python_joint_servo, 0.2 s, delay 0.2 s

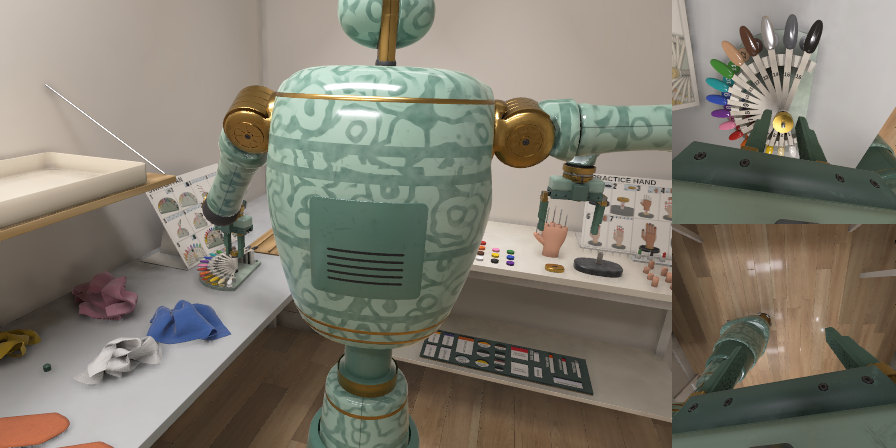R joints 13 95 -23 121 115 -91 57, 319 -439 292, 0 0 -100, 0 -100 0, 110. L joints 31 28 1 59 59 -109 7, 469 474 81, 1 0 -100, -22 -98 0, 35. Torso joints 446. Base. Camera -836 -65 654, 93 16 -32, 17 -98 2
right.servo_j([0.223, 1.665, -0.394, 2.116, 2.008, -1.591, 0.995])
right.gripper.move(0.110)
left.servo_j([0.534, 0.485, 0.024, 1.028, 1.025, -1.902, 0.127])
left.gripper.move(0.035)
torso.move(0.446)
base.move(0.000, 0.000, 0.000)

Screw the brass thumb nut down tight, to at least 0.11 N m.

right.servo_j([0.223, 1.666, -0.395, 2.116, 2.008, -1.590, 0.995])
left.servo_j([0.538, 0.399, 0.185, 1.036, 0.887, -1.944, 0.937])
